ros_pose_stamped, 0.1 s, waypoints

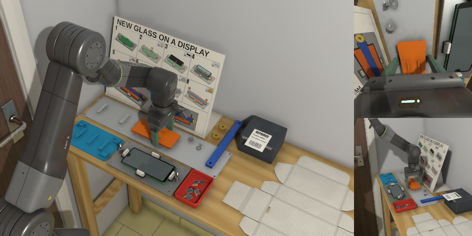R 493 -335 22, 1 0 -100, -84 54 -1, 80. Camera -493 -339 1051, 72 -3 -69, -2 -100 2
pose: {position: {x: 0.4933, y: -0.3353, z: 0.0222}, orientation: {x: -0.482, y: 0.876, z: -0.002, w: 0.003}}
gripper: {position: 0.0797}

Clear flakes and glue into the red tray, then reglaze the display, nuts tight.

pose: {position: {x: 0.4933, y: -0.3355, z: 0.0217}, orientation: {x: -0.482, y: 0.876, z: -0.002, w: 0.003}}
gripper: {position: 0.0397}
